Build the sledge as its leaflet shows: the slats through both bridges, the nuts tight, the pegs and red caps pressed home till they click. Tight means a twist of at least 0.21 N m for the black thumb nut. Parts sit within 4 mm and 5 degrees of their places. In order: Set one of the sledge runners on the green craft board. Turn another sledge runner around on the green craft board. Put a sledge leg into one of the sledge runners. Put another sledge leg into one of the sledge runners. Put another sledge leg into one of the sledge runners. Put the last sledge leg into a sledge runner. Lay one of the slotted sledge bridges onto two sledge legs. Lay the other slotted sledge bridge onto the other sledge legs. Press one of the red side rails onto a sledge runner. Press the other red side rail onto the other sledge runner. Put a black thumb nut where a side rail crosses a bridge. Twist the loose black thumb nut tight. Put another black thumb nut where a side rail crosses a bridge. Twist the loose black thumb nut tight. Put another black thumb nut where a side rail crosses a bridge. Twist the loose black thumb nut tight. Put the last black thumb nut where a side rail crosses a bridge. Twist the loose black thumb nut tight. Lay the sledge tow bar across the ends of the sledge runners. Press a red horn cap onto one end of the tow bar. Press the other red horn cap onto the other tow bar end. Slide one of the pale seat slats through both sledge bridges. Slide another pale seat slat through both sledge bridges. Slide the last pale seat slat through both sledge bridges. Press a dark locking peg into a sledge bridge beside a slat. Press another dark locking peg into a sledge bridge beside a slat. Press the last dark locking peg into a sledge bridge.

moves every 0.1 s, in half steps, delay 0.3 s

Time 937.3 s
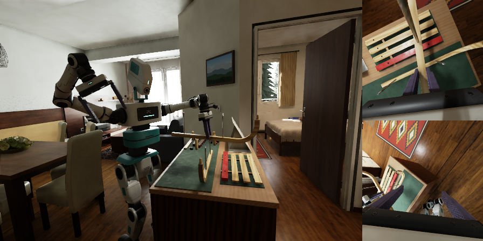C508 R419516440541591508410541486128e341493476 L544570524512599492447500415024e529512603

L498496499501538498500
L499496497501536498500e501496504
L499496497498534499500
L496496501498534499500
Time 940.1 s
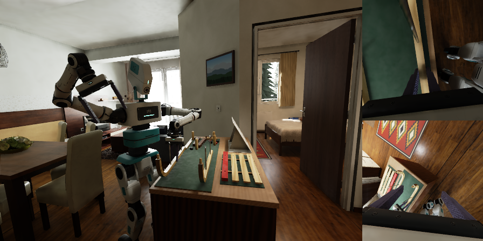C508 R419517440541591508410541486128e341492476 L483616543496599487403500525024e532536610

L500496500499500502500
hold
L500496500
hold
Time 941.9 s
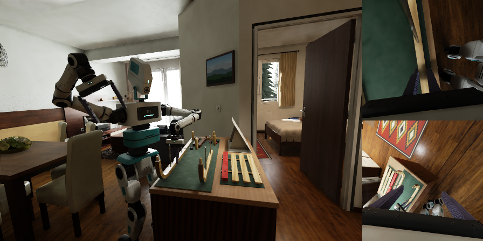C508 R419517440541591508410541486128e341493476 L483620543496599485404500527024e531538611

L500498500500500500500
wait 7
L500500500500500500516
hold
hold
hold
hold
hold
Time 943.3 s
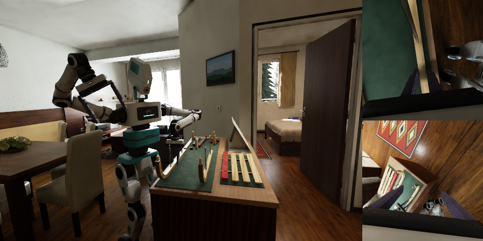C508 R419516440541591508410541486128e341493476 L483620543496599485404500527039e531539612

L501474504503500499500
L505448510503496499500
L516438528502486501500
L530436552504478501500
L541438568504470499500
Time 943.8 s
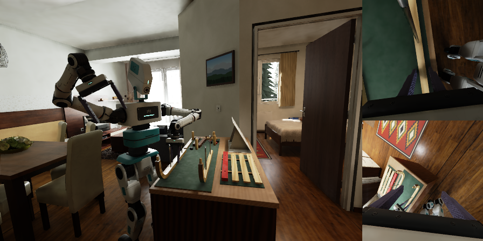C508 R419517440541591508410541486128e341493476 L483616544496599486404500527040e532537611

L546442578504466499503
L547444582506464500500
L547444582506462500504
L547446582506462500500
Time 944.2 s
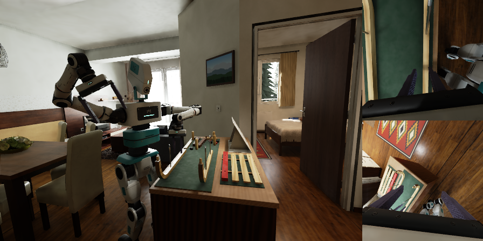C508 R419516440541591508410542486128e341493476 L490603556499599487400500508040e534529623

L549446583506464500500
L549446583506464500500
L547452584506462502500
L547474584508462502500
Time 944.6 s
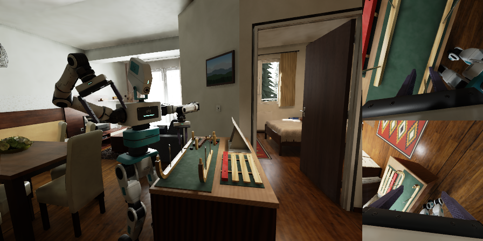C508 R419516440541591508410542486128e341493476 L502588576502600490403500477044e530523652

L548496585508462502500
L548510585506462502500
L548518585506464502500
L547522584506464502500
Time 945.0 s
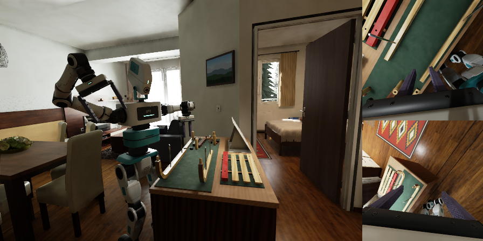C508 R419516440541591508410542486128e341493476 L511582592503600494411500453044e523522668

L547522582506462502500
L547522582504462501500
Re500500500 L543520577504466501500e448514538
L534514559504474501500
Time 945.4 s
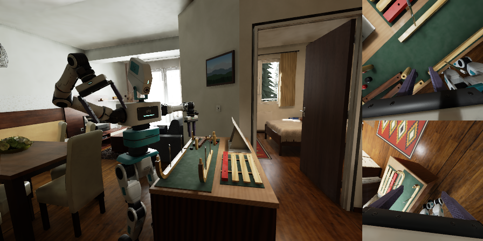C508 R419516440541591508410542486128e341493476 L522586611502600498428500430044e509525684

L523508539502482501500
L512506523502490501500
L505502510
hold
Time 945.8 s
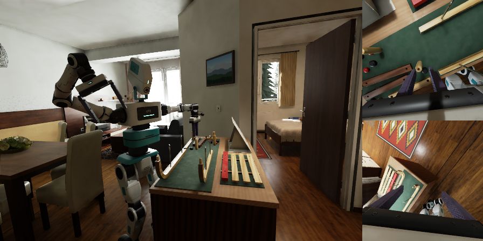C508 R419516440541591508410542486128e341493476 L530590626500600500446500416044e498528693

hold
hold
hold
hold
L500522500500498500500
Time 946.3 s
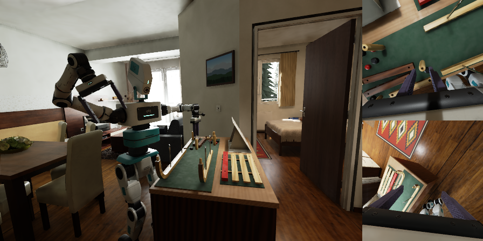C508 R419516440541591508410541486128e341493476 L531590628500600501449501414044e496528694

L499544502498498499500
L499560502
L500568500
L502564501
L500550500
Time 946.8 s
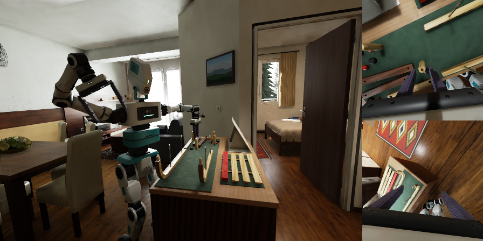C508 R419517440541591508410541486128e341493476 L531595628500600500449501414044e496528694

L500528500
hold
hold
L498498499500500500460
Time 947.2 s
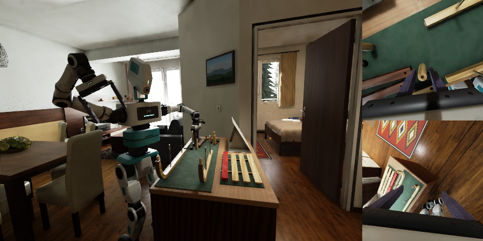C508 R419516440541591508410541486128e341493476 L531609628500600500449500414044e497527694

L500500500500500500460
L500500500500500500460
L500500500500500500467
hold
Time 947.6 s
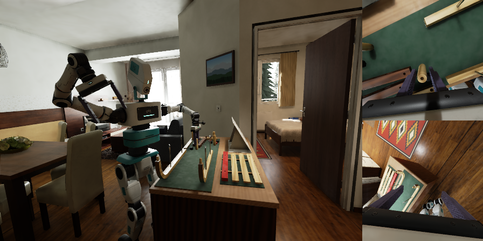C508 R419516440541591508410541486128e341493476 L531610628500600500449500414043e497527694

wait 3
L505476491
L509450478
L520436458
L530430440
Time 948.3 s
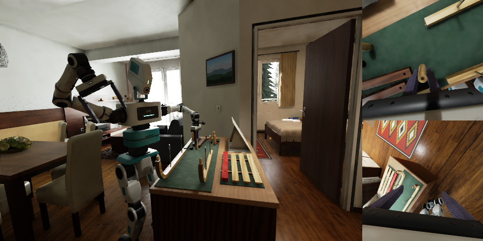C508 R419516440541591508410541486128e341493476 L531609628500600500449500414026e497527693

L533430431
L533430429
L533430429
L533430429e555476432
